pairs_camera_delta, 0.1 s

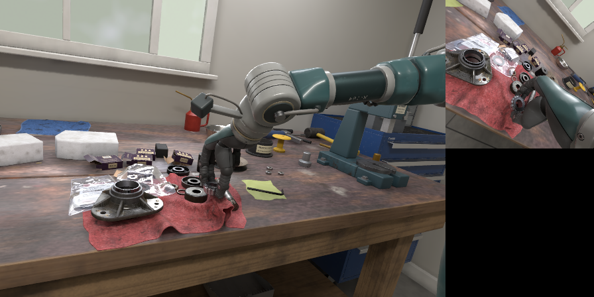R -16 73 566, -15 95 28, -44 -31 84, 32, tips 15 24 124, 24 71 125, 7 71 125, -10 42 56, -22 42 51. Camera 1147, 15 -95 -26

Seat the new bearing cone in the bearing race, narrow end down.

position x=+0 y=+0 z=-1 grip=-15 thumb thumb_x=+2 thumb_y=+20 thumb_z=-5 index index_x=-2 index_y=-11 index_z=-2 middle middle_x=+0 middle_y=-10 middle_z=-3 ring ring_x=+0 ring_y=+0 ring_z=+0 little little_x=+1 little_y=-1 little_z=+1
